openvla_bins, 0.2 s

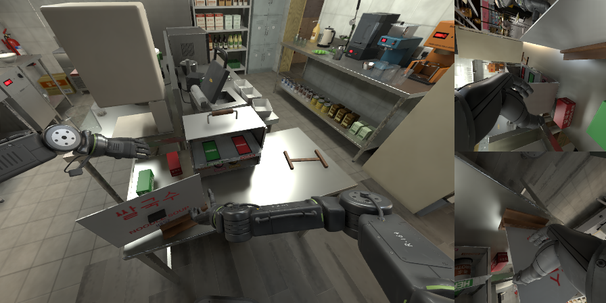R -81 173 565, -38 -47 80, -51 82 24, 70, tips 13 -2 105, 18 80 105, 3 80 105, -11 81 102, -23 79 90. L -314 17 572, -2 19 98, -100 0 -3, 50, tips 12 -8 105, 18 -70 106, 3 -70 106, -11 -70 102, -23 -72 92. Base. Camera 671, 0 -72 -70

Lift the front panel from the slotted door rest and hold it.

103 143 115 117 103 161 221 128 128 128 128 128 128 128 128 128 128 128 128 128 128 128 128 128 128 128 128 128 157 128 128 128 128 128 128 128 128 128 128 128 128 128 128 128 128 128 128
